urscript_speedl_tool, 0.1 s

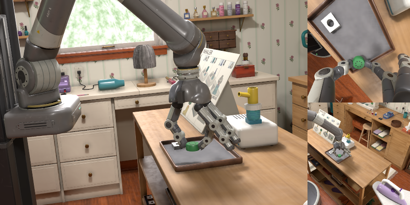R 82 333 1042, 1 100 -1, 89 -1 -45, 31, tips 0 -28 175, 30 113 166, 0 26 177, -30 113 166. Base. Camera 399, -2 20 98, 100 8 0

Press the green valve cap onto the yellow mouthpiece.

speedl(in_tool([0.133, 0.069, -0.180, -0.02, 0.01, 0.38]), a=5)
rq_move(229)
set_thumb([0.000, 0.000, 0.000])
set_index([0.000, -0.025, 0.014])
set_middle([0.000, 0.000, 0.000])
set_ring([0.000, -0.025, 0.014])
set_base([0.000, 0.000, 0.00])
